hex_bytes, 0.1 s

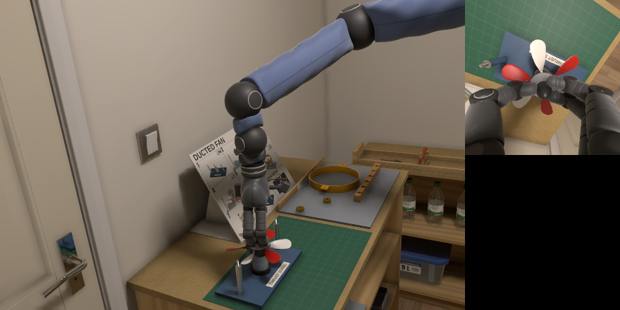R 11 602 980, 0 100 -5, -16 -5 -99, 16, tips 0 -20 158, 15 16 160, -15 21 160. Base. Camera 705, -3 35 94, 100 10 0

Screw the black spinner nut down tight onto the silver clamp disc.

8068098018017F28BCFFD800800800800800800800800800800800800
